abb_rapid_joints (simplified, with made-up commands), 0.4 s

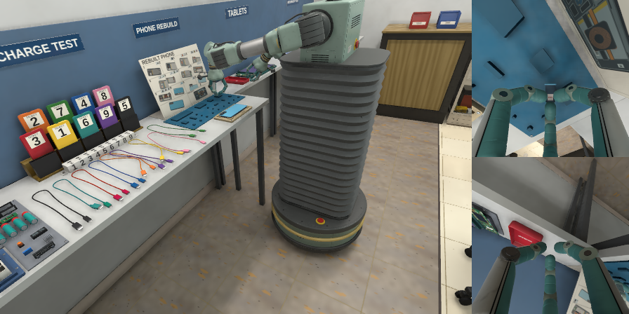R joints 24 17 -24 123 53 -126 -16, 536 -180 859, 65 0 -76, 0 100 0, 16, tips 0 -16 146, 13 8 146, -14 8 147. L joints 75 13 -82 62 -138 105 7, 603 85 827, 0 0 -100, 99 -13 0, 12, tips 0 14 132, 12 -7 132, -12 -7 132. Torso joints 350. Base. Camera -300 1203 1310, 50 -68 -54, -83 -55 -8
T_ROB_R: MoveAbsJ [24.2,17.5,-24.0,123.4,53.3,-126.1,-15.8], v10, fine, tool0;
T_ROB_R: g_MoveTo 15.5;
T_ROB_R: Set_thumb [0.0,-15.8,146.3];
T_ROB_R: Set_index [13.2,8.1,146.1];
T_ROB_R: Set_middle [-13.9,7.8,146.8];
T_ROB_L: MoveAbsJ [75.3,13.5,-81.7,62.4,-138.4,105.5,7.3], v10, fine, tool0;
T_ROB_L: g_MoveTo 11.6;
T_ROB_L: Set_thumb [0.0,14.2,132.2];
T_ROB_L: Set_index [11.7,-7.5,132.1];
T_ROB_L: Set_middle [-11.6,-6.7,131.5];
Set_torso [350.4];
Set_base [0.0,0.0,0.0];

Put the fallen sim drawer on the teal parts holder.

T_ROB_R: g_MoveTo 16.2;
T_ROB_R: Set_thumb [0.0,-15.9,147.1];
T_ROB_R: Set_index [13.1,8.0,145.9];
T_ROB_R: Set_middle [-14.0,8.0,146.7];
T_ROB_L: MoveAbsJ [76.3,18.5,-86.6,73.2,-134.3,103.0,-12.5], v150, fine, tool0;
T_ROB_L: g_MoveTo 0.0;
T_ROB_L: Set_thumb [0.0,11.9,130.9];
T_ROB_L: Set_index [10.4,-3.6,130.3];
T_ROB_L: Set_middle [-9.7,-5.5,130.0];
